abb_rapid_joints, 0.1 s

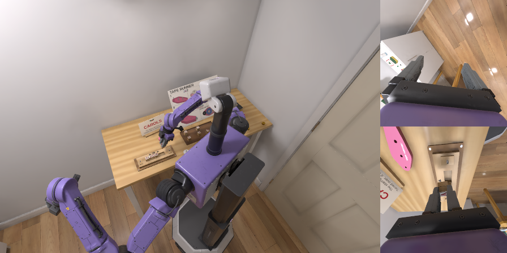R joints 98 33 77 120 -76 -73 33, 412 2 115, 14 28 -95, -96 26 -6, 19. L joints 144 111 71 116 -57 -145 166, 359 589 285, 26 31 -91, -88 -32 -36, 94. Torso joints 752. Base. Camera -181 445 1142, 42 -50 -76, -73 -68 4
T_ROB_R: MoveAbsJ [98.1,33.4,76.6,119.6,-75.6,-73.2,32.7], vmax, fine, tool0;
T_ROB_R: g_MoveTo 19.4;
T_ROB_L: MoveAbsJ [144.0,111.0,70.7,115.5,-56.6,-144.7,166.2], vmax, fine, tool0;
T_ROB_L: g_MoveTo 94.0;
Set_torso [752.0];
Set_base [0.0,0.0,0.0];

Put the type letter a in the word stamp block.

T_ROB_R: MoveAbsJ [92.1,31.3,74.5,118.2,-85.9,-64.7,39.1], vmax, fine, tool0;
T_ROB_R: g_MoveTo 0.4;
T_ROB_L: MoveAbsJ [144.0,111.0,70.8,115.6,-56.5,-144.8,166.4], vmax, fine, tool0;
Set_base [-0.1,0.0,0.0];
